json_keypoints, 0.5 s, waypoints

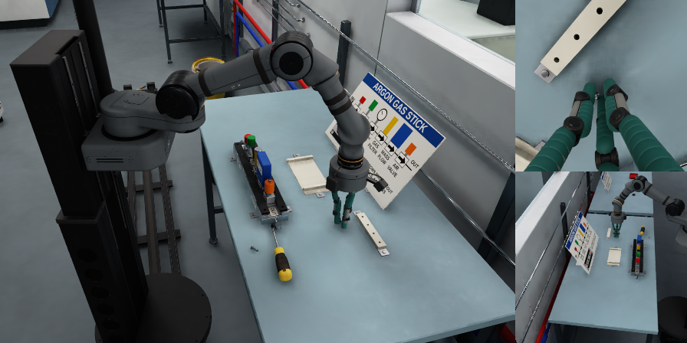R 636 -95 20, 2 -1 -100, 22 -98 2, 13. Base. Camera 406 -991 846, -1 81 -59, 100 1 0
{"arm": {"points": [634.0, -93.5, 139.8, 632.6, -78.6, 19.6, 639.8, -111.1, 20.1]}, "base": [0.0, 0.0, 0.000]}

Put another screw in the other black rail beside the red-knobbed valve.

{"arm": {"points": [588.3, -31.8, 174.3, 585.5, -43.3, 53.9, 610.8, -59.5, 58.7]}, "base": [0.0, 0.1, 0.000]}
